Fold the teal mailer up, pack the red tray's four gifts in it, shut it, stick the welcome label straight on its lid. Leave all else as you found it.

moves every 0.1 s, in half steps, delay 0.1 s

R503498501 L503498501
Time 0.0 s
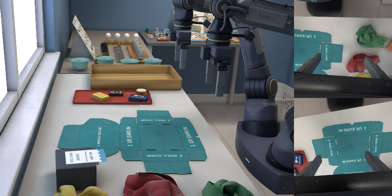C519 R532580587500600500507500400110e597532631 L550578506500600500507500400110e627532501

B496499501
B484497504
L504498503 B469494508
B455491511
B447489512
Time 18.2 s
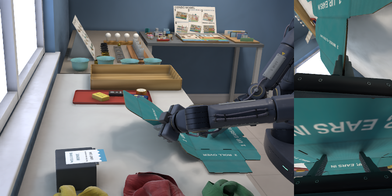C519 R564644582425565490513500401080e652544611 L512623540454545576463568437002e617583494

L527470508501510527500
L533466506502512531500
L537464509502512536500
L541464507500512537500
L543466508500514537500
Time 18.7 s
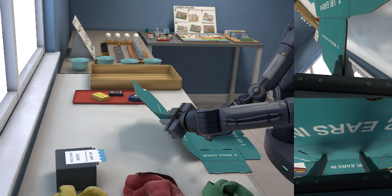C519 R564644582425565490513500401080e652544611 L520615541447528580440555442002e626582485

L546468508500516537500
L549470509498516538500
L552474510498516538500
L552478510498518538500e526532465
L552482510497518536500
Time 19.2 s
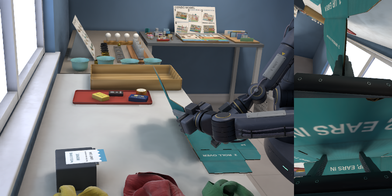C519 R564644582425565490513500401080e651544611 L530608542449510586421534449002e635588475

L553484509496518537500
L554488511495518535500
L553492509494520533500
L553496509492520534500
L553500509490520535500
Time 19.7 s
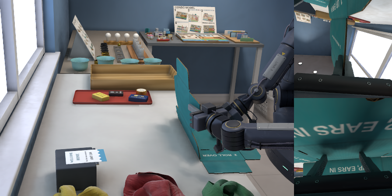C519 R564644582425565490513500401080e651544611 L544605544463495593407502463002e640596468

L553504509489520534500
L552506510488520532500
L552510510486522533500
L549512509485522531500
L549516509484522532500
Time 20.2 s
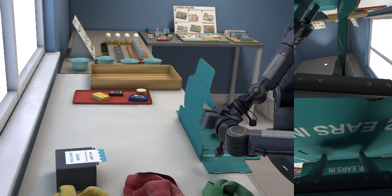C519 R564644582425565490513500401080e651544611 L557606546482493598406471481002e642602466

L549520509483520530500
L547522510483520530500
L544526509481518531500
L544530509481516531500
L544534509482514533500
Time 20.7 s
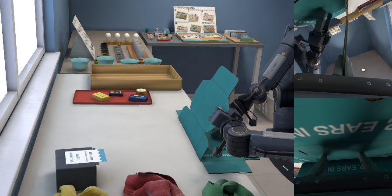C519 R564644582425565490513500401080e651544611 L568610547499501600416446500002e643603464

L542536509482510533500
L533532506485506527500
L522524506489504518500
L505508504495500503500
L485492502499496487500
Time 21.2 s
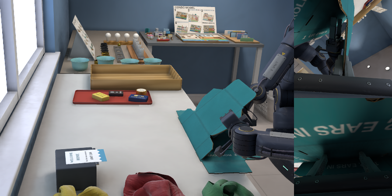C519 R564644582425565490513500401080e651544611 L577617548506511599432428512002e646604463

L470478501503494473500
L461472499505492465500
L455474498508490461500
L453476499507488459500
L452480497507488459500
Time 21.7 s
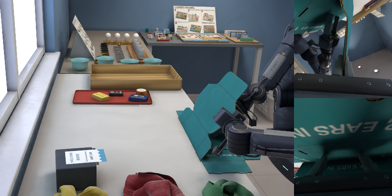C519 R564644582425565490513500401080e651544611 L568610547503502600414450503002e641602466

L451482498507488459500
L451486498504488459500
L452490497504490459500
L451492498503490457500
L452496497501490458500
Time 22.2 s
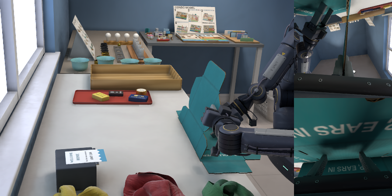C519 R564644582425565490513500401080e651544611 L556605546494496600402482493002e635600469

L451498498501492458500
L452502497501492458500
L455506498500494456500
L455508498500496456500
L455512498500498456500
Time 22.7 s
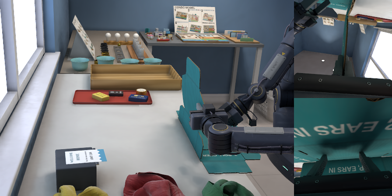C519 R564644582425565490513500401080e651544611 L545605544487495599402513488002e628599474

L455514498502498455500
L455516498501498453500
L458520499500498456500
L458522499500500456500
L460524498500500456500
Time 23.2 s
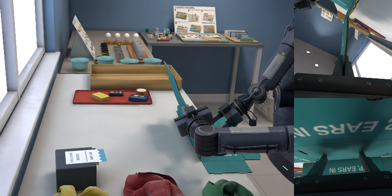C519 R564644582425565490513500401080e651544611 L533607543484496599412546487002e619601481

L460526498501500458500
L460526498500500463500
L468520500500500479500
L478514501498500497532
L489506501497502504500
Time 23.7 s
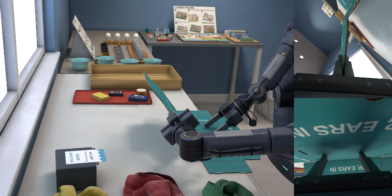C519 R564644582425565490513500401080e652544611 L523613541483499598426566488002e611606488

hold
L499500503499500498500
hold
L501498502
hold
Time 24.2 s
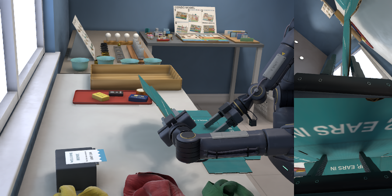C519 R564644582425565490513500401080e652544611 L522613542483499599426566488034e610607489

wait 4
L499500503
hold
hold
hold
L503498485500500500512
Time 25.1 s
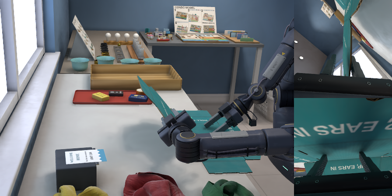C519 R564644582425565490513500401080e652544611 L522613542483499599426566488034e610607489

L508498466500500500518
R504516503 L511500443497500499500
L515500434492500498522
L518502439483496494500
L521502451474494490504
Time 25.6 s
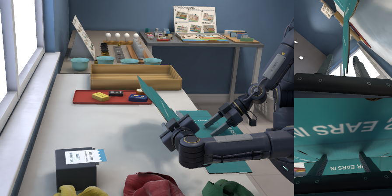C519 R564644582425565490513500401080e652544611 L524614529483503598427566485056e612606487

L520502466466494489500
L520504475464494488500
L519504480464494486500
L519504480464494486505
L519502485463494487500
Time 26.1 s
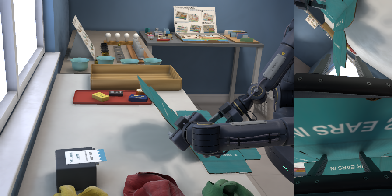C519 R564644582425565490513500401080e651544611 L530615520479537590437565458065e618593486

L520504486463494487503
L519504489463494487500
L519506489464496488500
L519508494462500489500
L520512498462502489500
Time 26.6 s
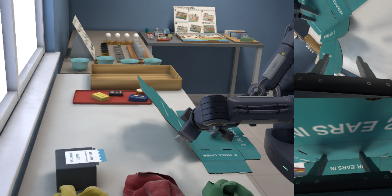C519 R564644582425565490513500401080e651544611 L534617517482567572445554436068e622580491

L519512505464504488500
L521514509465508490500
L521520520466514492500
L520526528466518492500
L519528533467522494500
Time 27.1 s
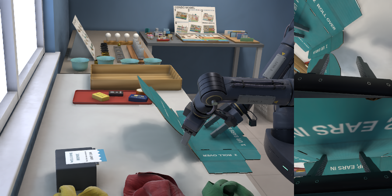C519 R564644582425565490513500401080e651544610 L539621519492586550444538427068e621573499

L518528536468522493500
L515532540469522494500
L514538541474518494500
L508548543484512495500
L503554546492504498496
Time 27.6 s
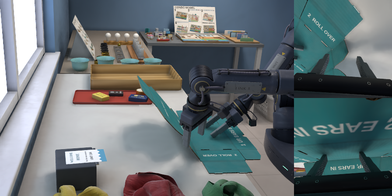C519 R564644582425565490513500401080e651544610 L543632530505597526432522430068e618570508

L508544539497498499500
L517524530497492499492
L529496518495482498500
L537476516490474494495
L532470516486470492500
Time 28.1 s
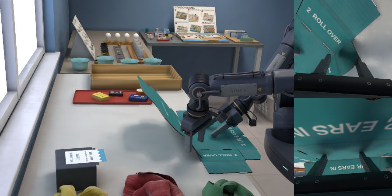C519 R564644582425565490513500401080e652544611 L548636536504598521440519422056e621565510

L522476519485468490494
L516482521486466487500
L513486523488466486494
L508490523487466485500
L507494524488468484493
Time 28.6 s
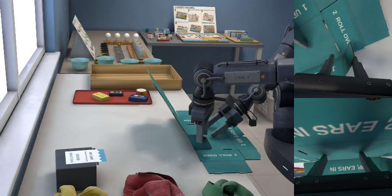C519 R564644582425565490513500401080e651544610 L552632542511599511469513406044e621562517

L506498522487468482500
L506502522489468481488
L505508520488468479500
L506512515488470479489
L509518511490472478500
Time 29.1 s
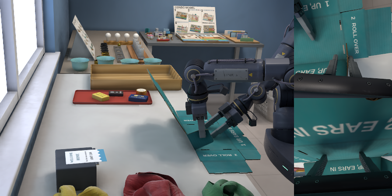C519 R564644582425565490513500401080e652544610 L553633546526596505499506400014e613567526

L511522508491474475500
L513524502494484478500
L514520497497494483500
L511512496500498491500
hold
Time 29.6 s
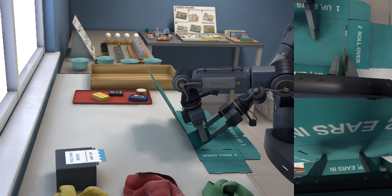C519 R564644582425565490513500401080e652544611 L556638546541591505512500401014e608573528

hold
hold
L503504501500500504500
L507508501499500510500
L510510501499500514500
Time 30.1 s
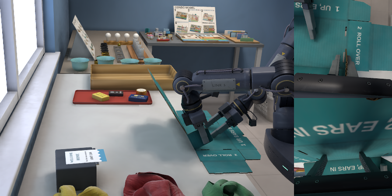C519 R564644582425565490513500401080e652544611 L557639546537593504512500401014e609571527

L508508502499500514500
hold
L503502501
hold
L501500502500500500485
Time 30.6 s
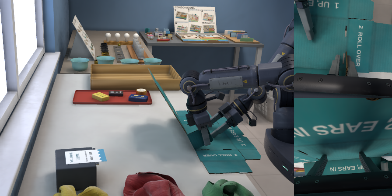C519 R564644582425565490513500401080e651544611 L557640546532595504512500401014e613568526

L501498502
hold
hold
hold
hold
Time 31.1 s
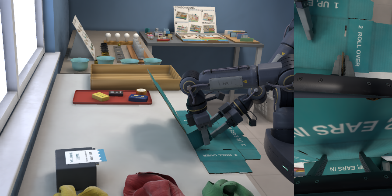C519 R564644582425565490513500401080e651544610 L557640546532595503512499401002e613568526

hold
hold
L503500505500502504500
L505504504501502513500
L505508502499502523500
L507512501497500531500
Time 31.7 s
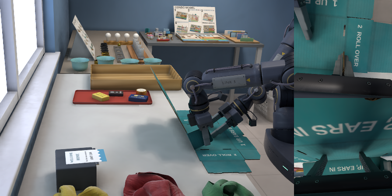C519 R564644582425565490513500401080e651544611 L558641546523597502512500401002e617564524

L507514501496500534500
L505514502496500534500e552464482
L505514502496500534500e548470484
L504516503497500531500
L503516501498500522500
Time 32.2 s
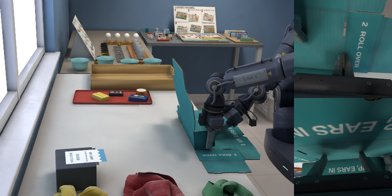C519 R564644582425565490513500401080e652545611 L559645546491600499512500401002e630554521

L501516502500500512500
L501516502
hold
hold
R504502500e513502490
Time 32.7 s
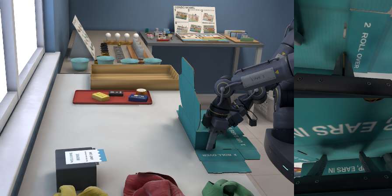C519 R564644582425565490513500401080e652545610 L559646546484599498512500401002e633553521

R504488500499500494500e522498499
R497476515498500492500e505486534
R488470539493500488500
R478474563490498483500
R470478577487498477500
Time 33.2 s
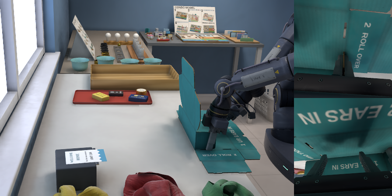C519 R563639588431571487513495401080e649541625 L559646546484599498512500401002e633552521

R468480582487496477500
R470478581488496479500e473508630
R472478580488496479500e490512600
R472478580487496477500e495514576
R472478580487496477500
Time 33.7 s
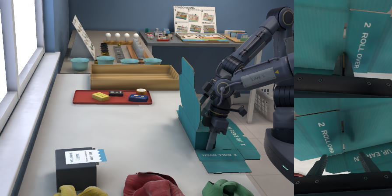C519 R554633610447581476513480403080e642542656 L559646546484599498512500401002e633552521

R470478581487496477500
R466478581485496478500
R458482567489496481500
R448490543491496484500
R433498519495496487500
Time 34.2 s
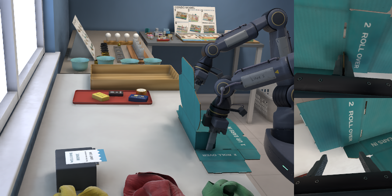C519 R544628627463586466512468406080e636546662 L559646546484599498512500401002e633552521

R420504504498496488495
R433520492
R463538487501500497473
R491544484
R510542485502502503473
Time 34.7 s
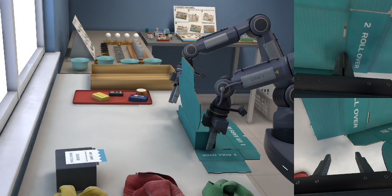C519 R531636626469588464511466407047e620552658 L559646546484599498512500401002e633552521

R536526487508502509500
R557506484512502514480
R569494472520502512500
R570494458524502505487
R560492439525500500500
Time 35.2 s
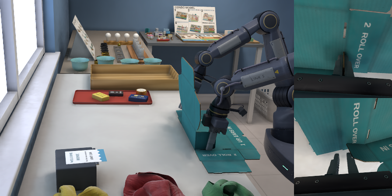C519 R546637619462590478512482402004e631546655 L559646546485599498513500401002e633553521

R549492433524500498495
R536494425522500499500 L503514501
R524498420521500500500
R504500417515500503500
R485500421508500507500
